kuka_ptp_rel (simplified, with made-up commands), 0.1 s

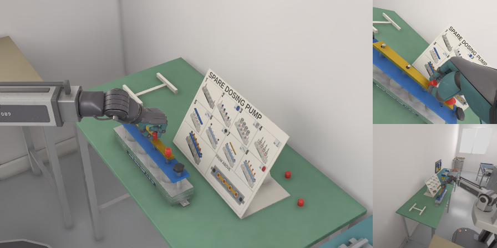R joints 32 91 31 30 -61 -48, 607 -232 165, 8 2 -100, 98 15 9, 9, tips 14 35 121, 24 59 122, 6 59 123, -8 28 65, -17 31 57. Torso joints 695. Base. Camera 87 -1389 1220, 38 68 -63, 87 -49 -1

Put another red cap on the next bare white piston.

PTP_REL {A1 -0.09, A2 -0.22, A3 0.5, A4 0.02, A5 0.24, A6 -0.04}
GRIP(0.0)
